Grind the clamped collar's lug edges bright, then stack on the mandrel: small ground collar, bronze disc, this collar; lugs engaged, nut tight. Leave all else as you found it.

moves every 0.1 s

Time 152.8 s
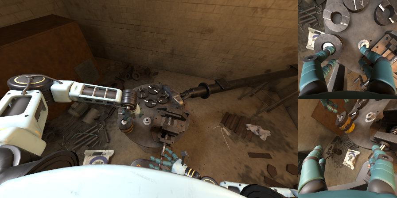C554 R517644265427545551567561542112t518434631i519566631m481566631r481434631e624580229 L481638320493599514591500542057t518537631i519464631m481463631r481536632e411560302 E509554

R472504517528496487500 L525503508496451497500t500496500i500504500m500504500r500495500
R473507518526496488500 L525503508496451496500t500494499i500508499m500509499r500493499e526511510
R473509519525497488500 L525503508497451495500t500499500i500503500m500502500r500498500
R472513522525497488500e471532518 L524503508498452495500
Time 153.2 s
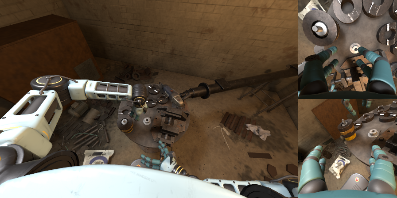C554 R507646272431538561572535560112t518434631i519566631m481566631r481434631e616592234 L489639323492600505552500585048t518532631i519468631m481468631r481532631e420565306 E509554

R470516525525497488500e467531520 L524503508499452494500t500501500r500501500
R468518527526496488500 L524503508499452494500i500499500m500499500
R469518526525496488500 L523505508499453494500
R478513518518497492500 L519511506500458495500
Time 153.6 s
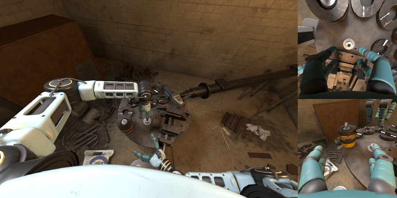C554 R497652282432527568572505569112t518434631i519566631m481566631r481434631e604603240 L498641326497600500497500600049t518533631i519467631m481467631r481533631e427569307 E509554

L513519503500465496500
R497501502 L507528501500472498500
R500500499500500499500 L503532500500479499500
L501524499501487500500
